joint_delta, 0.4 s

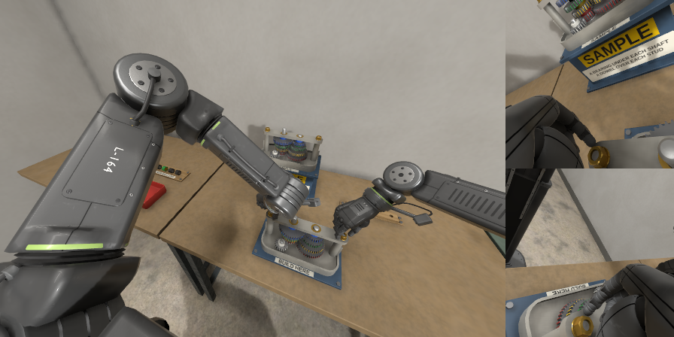R joints 96 39 -104 91 132 -72 -84, 465 -103 143, 0 0 -100, -59 81 0, 15, tips 13 20 104, 13 59 105, 5 36 62, -8 34 55, -18 33 50. L joints 123 19 -131 123 74 -75 137, 462 107 143, 0 0 -100, -81 -59 0, 15, tips 13 -20 104, 13 -59 105, 5 -37 62, -8 -34 56, -18 -33 50. Torso joints 773. Base. Camera 134 33 575, 72 31 -62, 39 -92 0

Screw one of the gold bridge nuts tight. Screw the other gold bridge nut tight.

R499497501498500501501498t500502500i500497500m500500500r500500500l500500499 L500500500500500500499497t500497500i500502500m500500499r500500499l500500500
